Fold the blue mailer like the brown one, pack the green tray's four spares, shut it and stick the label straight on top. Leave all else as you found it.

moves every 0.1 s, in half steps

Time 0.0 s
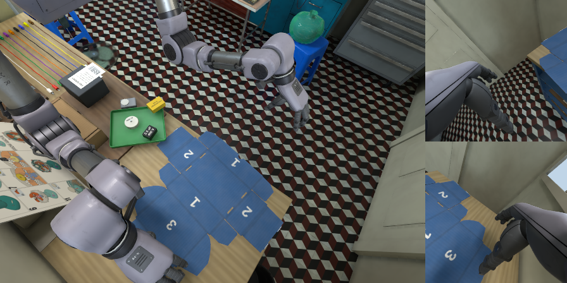C564 R475639241500600500580500440096t515488623i526605624m505606625r484606622l460602603e403623307 L563642339500600500420500560096t515512623i526395624m505394625r484394622l460398603e477619390

hold
R491502517500492496500 L490506503498508498500
R475508544499478490500 L472516508494522498500
R461514567499470488500 L459526513490530497500
R457514573499466486500 L455528513490532497500
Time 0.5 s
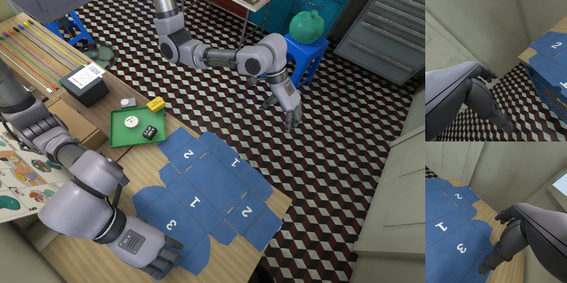C564 R471641248505600500587495450096t515488623i526605624m505606625r484606622l460602603e393625310 L559645340501600496428504570096t515512623i526395624m505394625r484394622l460398603e474622394

R461512571499466486500 L459526513490532495500
R463512567499466486500 L461524511490532495500
R461514569501468486500 L459524511490532497500
R461514569501468486500 L459524511490532497500
R461512567501466486500 L459524511488532497500
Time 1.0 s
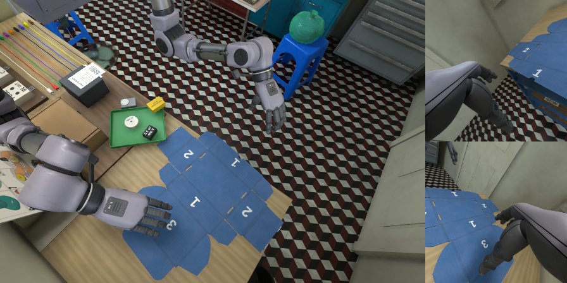C564 R462644266517598501596483478096t515488623i526605624m505606625r484606622l460602603e368624315 L548651343503599486452514587096t515512623i526395624m505394625r484394622l460398603e468626407

R461512569501466486500 L459526513488534497500
R461514569501466486500 L461526513490534497500
R461514569499466484500 L461526513490534497500
R463514567499466486500 L461526511490532497500
R461512567501466486500 L459526511490532497500
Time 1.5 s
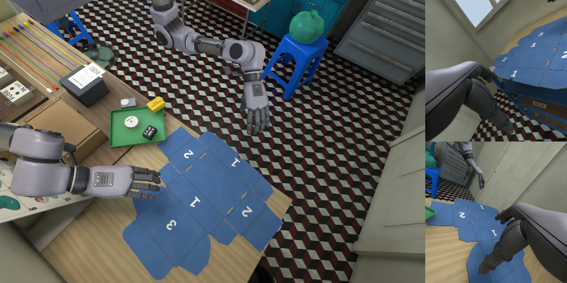C564 R451647286529595508595470511096t515488623i526605624m505606625r484606622l460602603e344614315 L536659346501597475483524595096t515512623i526395624m505394625r484394622l460398603e466628420

R463512567501468486500 L461524511490532497500
R461514567499466486500 L461526511490532497500
R463514567499468486500 L461526513490532497500
R463514567501466486500 L461526513490532497500
R471510548501474490500 L470518508492524499500
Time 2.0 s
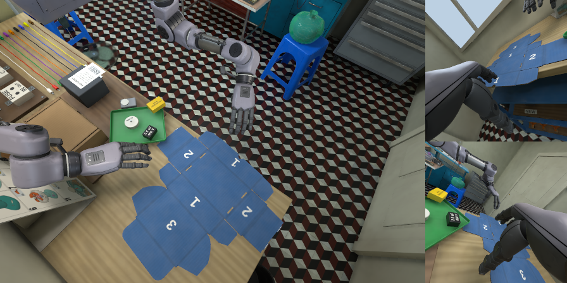C564 R442650304537591517583459537096t515488623i526605624m505606625r484606622l460602603e331603313 L526665349496594467512533594096t515512623i526395624m505394625r484394622l460398603e466628429

R486504523 L486508503
R498500504
hold
hold
B500501498
B502505493
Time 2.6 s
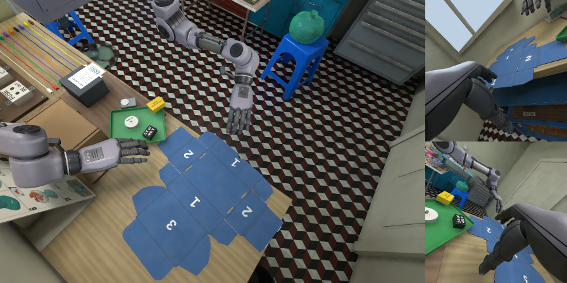C564 R441650306538591518582458540096t515488623i526605624m505606625r484606622l460602603e329601312 L525666349495594466514534593096t515512623i526395624m505394625r484394622l460398603e466628431

B504511486
B506517479
B508522472
B510527465
B512532459
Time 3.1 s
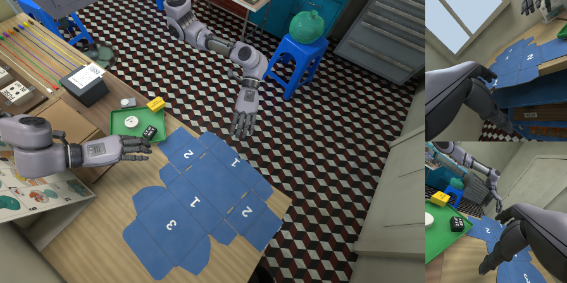C564 R442650309539591515585458533096t515488623i526605624m505606625r484606622l460602603e332601325 L530666345492594467522534591096t515512623i526395624m505394625r484394622l460398603e478628431

B514536453
B516541446
B518545441
B520549436
B522553431
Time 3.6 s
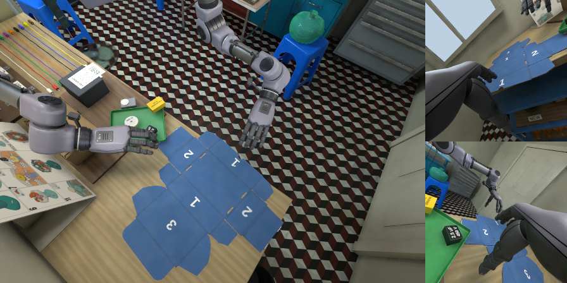C564 R448650316542591507589458515096t515488623i526605624m505606625r484606622l460602603e343601353 L540666334485594469540534585096t515512623i526395624m505394625r484394622l460398603e507628429

B523556426
B524557424
B526561418
B526562418
B527565414
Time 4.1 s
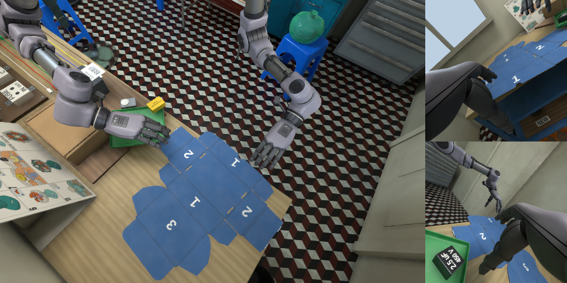C564 R457650324542591495590458489096t515488623i526605624m505606625r484606622l460602603e367601390 L551666315477594475562534571096t515512623i526395624m505394625r484394622l460398603e546628416

B528565414
B528565414
B529566412
B529567411
B529566412
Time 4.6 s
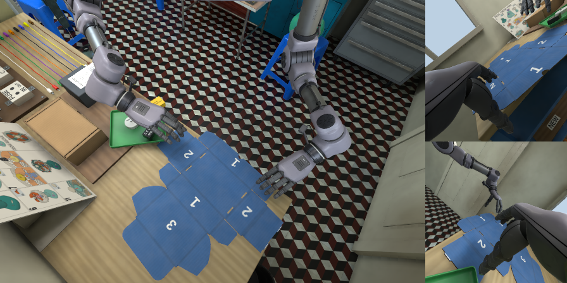C564 R470650330538591482582458461096t515488623i526605624m505606625r484606622l460602603e405601420 L557666292471594483581534548096t515512623i526395624m505394625r484394622l460398603e583628388

B527564415
B527563416
B526561419
B525559422
B523555427
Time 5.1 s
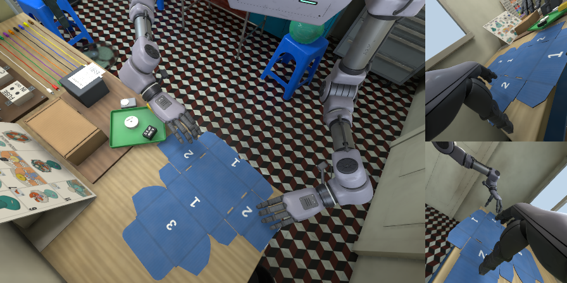C564 R483650331532591473569458441096t515488623i526605624m505606625r484606622l460602603e448601436 L556666271467594492591534524096t515512623i526395624m505394625r484394622l460398603e609628354

B522553429
B520550434
B519547439
B517543445
B515538450
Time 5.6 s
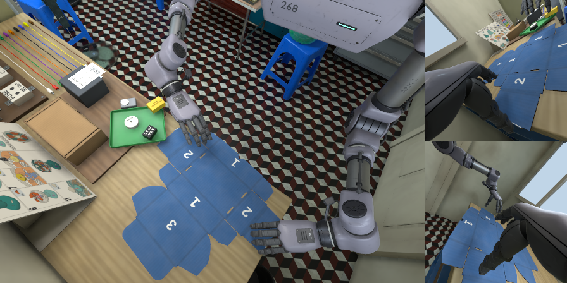C564 R494650328524591465551458425096t515488623i526605624m505606625r484606622l460602603e484601440 L549666252466594500594534500096t515512623i526395624m505394625r484394622l460398603e621628322

B512532457
B510527464
B508522471
B506517478
B504512484
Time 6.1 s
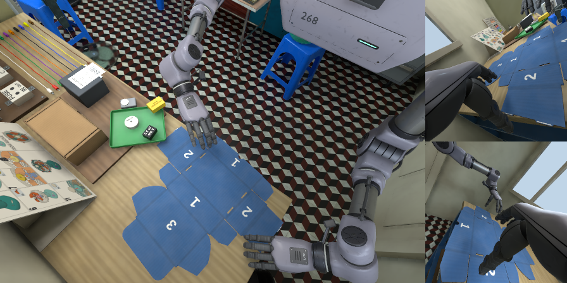C564 R499650327519591462541458419096t515488623i526605624m505606625r484606622l460602603e503601438 L544665244466594505593534488096t515512623i526395624m505394625r484394622l460398603e624628304

B502507491
hold
hold
hold
hold
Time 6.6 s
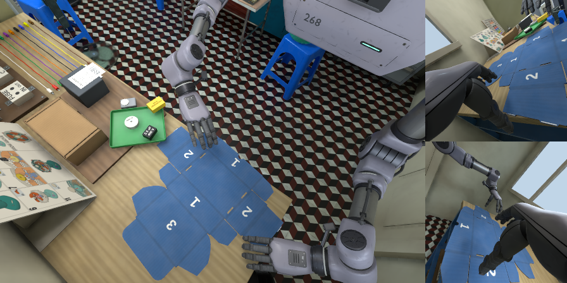C564 R499650327519591462540458419096t515488623i526605624m505606625r484606622l460602603e505601438 L543666243466594505593534486096t515512623i526395624m505394625r484394622l460398603e624628302

hold
hold
R500502500 L500502500
hold
hold
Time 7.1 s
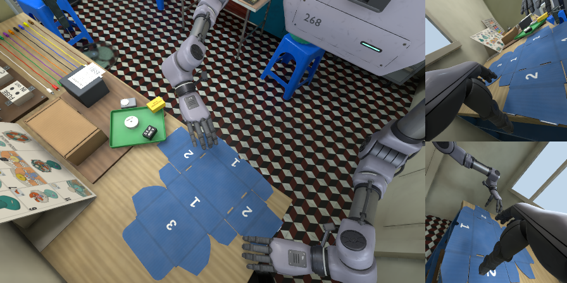C564 R499651327519591462540458419096t515488623i526605624m505606625r484606622l460602603e506602438 L543666243466594505593534486096t515512623i526395624m505394625r484394622l460398603e624628302

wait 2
Lt514491502i501494498m500497500
Lt545465498i502482491m500486497r499494498l500499499
Lt559434481i503473484m500477494r498484493l499496497
Lt542414461i504470477m500465485r497469483l497488491
Lt502417453i502481483m500469482l496481484
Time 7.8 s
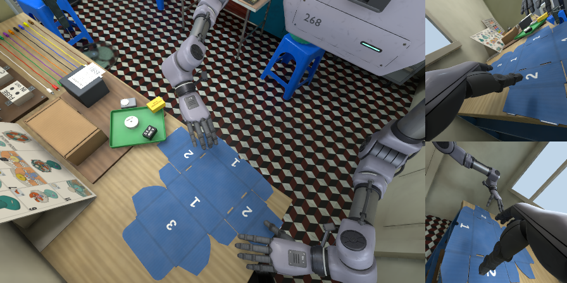C564 R499651327519591462540458419096t515488623i526605624m505606625r484606622l460602603e506602438 L543666243466594505593534486058t581436598i529366607m505362616r481370611l459393600e624628302

Lt480446468m500482487r498480484l496483484
Lr499492492
Lt489495500i500499499m500505504l499495494
Lt494506509i499509507m500547521r502520514l500502501
Lt490514515i498520514m500595501r507575517l508538516
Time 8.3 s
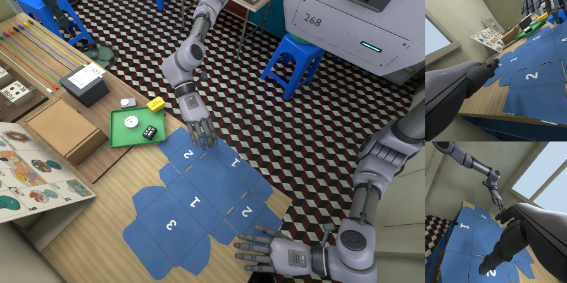C564 R499651327519591462540458419096t515488623i526605624m505606625r484606622l460602603e506602438 L543666243466594505593534486013t556402581i529369609m505379623r481369609l457384593e624628302

Lt481519516i498518512m500597460r509602480l516575497
Lt480515511i499513507m500559439r506579445l515575464
Lt485510505i500505502l508542449
Lt494506502i500503501
Lt497503502i500499499m500500495r500500493
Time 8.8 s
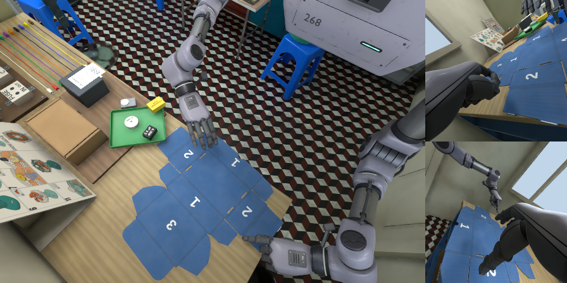C564 R499651327519591462540458419096t515488623i526605624m505606625r484606622l460602603e506602438 L543666243466594505593534486000t534421595i526392623m505460566r489464563l473464556e624628302

R500504500 L500504500t498502501i500498498r500499495l500500497
R498532500 L498528498
R496564498 L496556496500502500500t499500499r500499498
R498576496 L496566496t500500499
R500568496 L498558498
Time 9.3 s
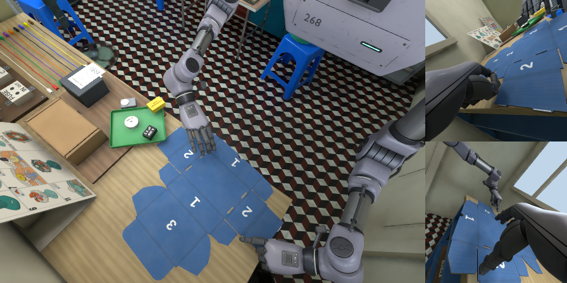C564 R499663326519591462540458419096t515488623i526605624m505606625r484606622l460602603e512608433 L542677242466594506593534486000t533422595i526393624m505460564r489463559l473464555e622628301

R500550498 L500542502
R500532500 L500528504
R500516496 L498514506
R499506490 L501508510i500498498
R499504488 L509506509i500498498
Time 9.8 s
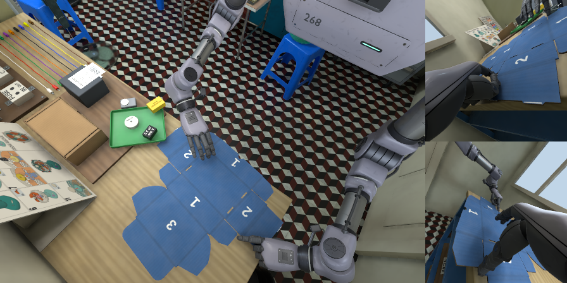C564 R499669325519591463540459418096t517486622i526605624m505606625r484606622l460602603e517612428 L542681244465594505593535486000t533422595i526390623m505460564r489463559l473464555e621628302

R501502488 L520504505i500499498
R503502482t497503501 L534504498i500499498
R506502474t497505501 L548502495i500501498
R508502465 L562500494i500501498
R509502459t498507502 L572500495i500502499
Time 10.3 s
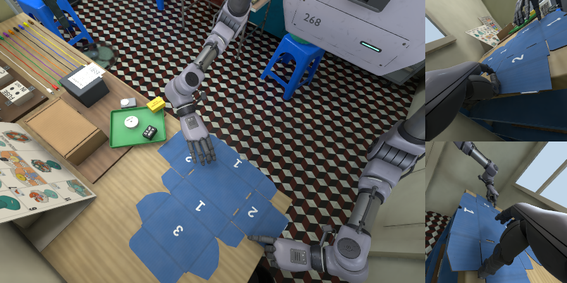C564 R499669320518591463540459418096t515483621i526605624m505606625r484606622l460602603e521617422 L551682243466594505593534486000t533421594i527388619m505460564r489463559l473464555e630627301

R511502455t498509503 L576500495i500502499
R513502451t499509503 L576500495i500503500
R513502451 L574500497i500503501
R513502451t500508503 L572500499t500501501
R515502451t501508502 L570502499i500502502
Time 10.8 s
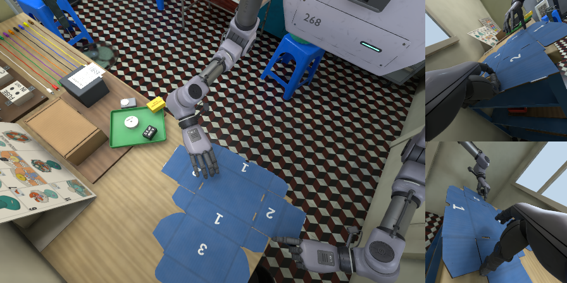C564 R502669309518591463540459418096t514487623i526605624m505606625r484606622l460602603e529623408 L569682242466594505593534486000t533422594i527389619m505460564r489463559l473464555e649621298

R514502449 L570502501i500503502
R515502453 L562500502
R511502461t501506502 L550500503i500504502
R510502471t501505502 L534500502i500504502
R507500479 L522498500i500502502
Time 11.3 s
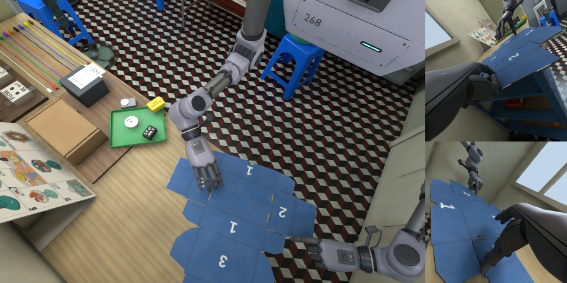C564 R504669299518591463540459418096t514490623i526605624m505606625r484606622l460602603e535627395 L583682243466594505593534486000t533422595i526393621m505460564r489463559l473464555e663613295

R501482492t502504502 L516482497i500499501
R500464506t502503501 L509464489i500497500
R522468531502500502500t501498500 L490456469500498502500i500497499
R550486553508498505500t499495498 L470462448500494504500
R569506565512496505500t499495498 L457478431500492504500
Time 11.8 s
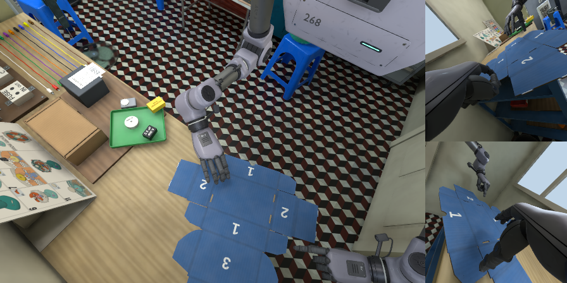C564 R509663303517592465541461418096t516491624i526605624m505606625r484606622l460602603e543625398 L583674237465594505593535487000t533422595i526390621m505460564r489463559l473464555e665609290

R573514567512494505500t499496499 L446492420500490506500
R547512547508496503500 L438500416500490506500
L438500414500490506500
L440500414498490506500
L440500412498488506500
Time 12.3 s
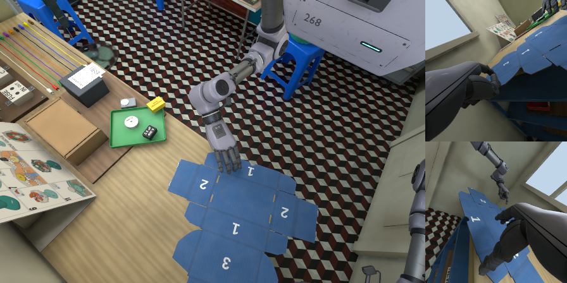C564 R520666313515595471544467417096t515487623i526605624m505606625r484606622l460602603e556620401 L567673215459591502591541496000t533422595i526390621m505460564r489463559l473464555e644617279

L442502416498488504500
L444502422500490504500
L462500448498494504500
L484498477
hold
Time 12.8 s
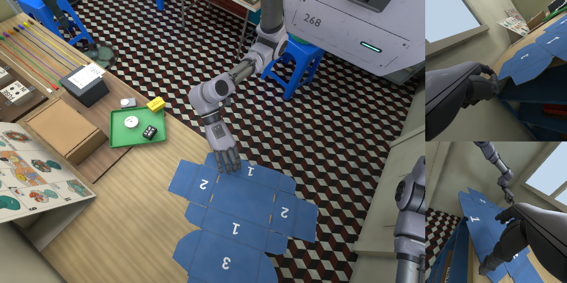C564 R519666313515595471544467417096t515487623i526605624m505606625r484606622l460602603e556620401 L556673199456590499590544501000t533422595i526390621m505460564r489463559l473464555e627615268

hold
hold
hold
Rt504502501i500502499
Rt529519502i501510496m500507499r500502499
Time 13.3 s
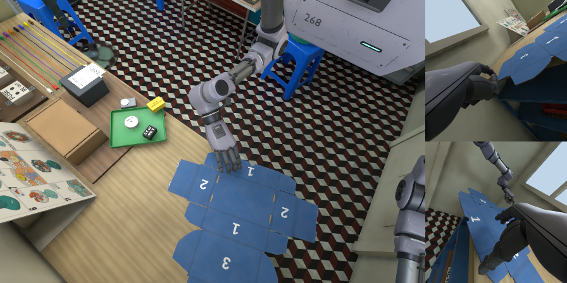C564 R520666313515594471544467417096t518489623i526605624m505606625r484606622l460602603e556620401 L556673199456590499590544502000t533422595i526390621m505460564r489463559l473464555e628615268

Rt554549492i503526485m500518496r499512496l499504498
Rt555577472i504533477m500531489r498520491l498510493
Rt523589455i503528477m500537480r497532480l496516486
Rt490571459m500524485r497525482l496517485
Rt479540476m500512490r499514489l497512487
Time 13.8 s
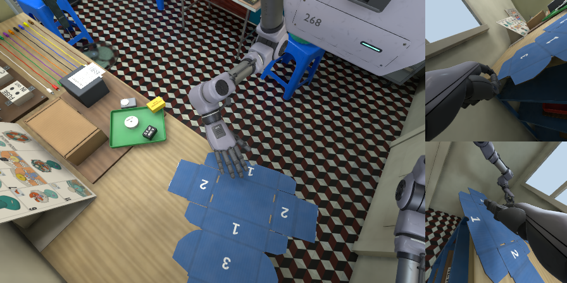C564 R519666313515594471544467417035t569594579i530639602m505648607r480640602l457618591e556620401 L556673199456590499590544502000t533422595i526390621m505460564r489463559l473464555e628615268

Rt486515492m500506494r499507493l499506493
Rt494505498
R500516502t494503499r500502497 L492514499
R498550502500502500500 L474540498500504502500
R496578504t497502499 L464560499500506506500
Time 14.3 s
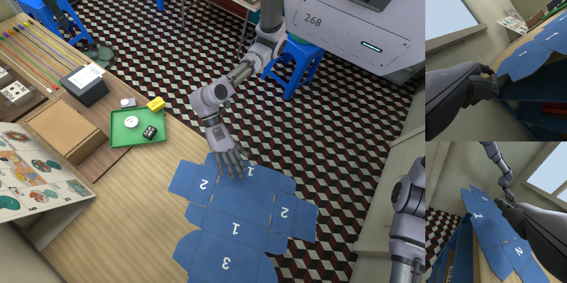C564 R520670313516594471544467416029t558603575i530640601m505653602r480644598l456619589e554621402 L555677199456590499590544501000t533422595i526390621m505460564r489463559l473464555e624615266

R494584502500504502500t495502500 L470564500501504508500
R496576502 L482558503501502508500
R500554502500502500500t501500500 L482542507500500506500e443462454
R498538502t502499500 L473526510e443456454
R498520502 L476504508500500502500e482494495
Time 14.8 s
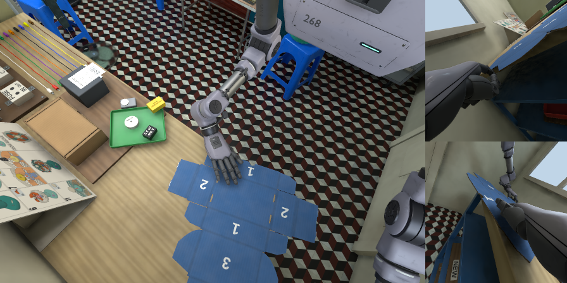C564 R519687314515595471542467415028t555604574i530640601m505653602r480644597l456619589e550622402 L547689200450586500586550499000t533422595i526390621m505460564r489463559l473464555e607605254

R500512500 L486480505500500504500
R502510502i500503496 L494472506502502506500
R502510504 L494468506502502506500
R500510500i500502497 L490466501502500506500i500499500
R500510500i500501497 L491454509505502508500
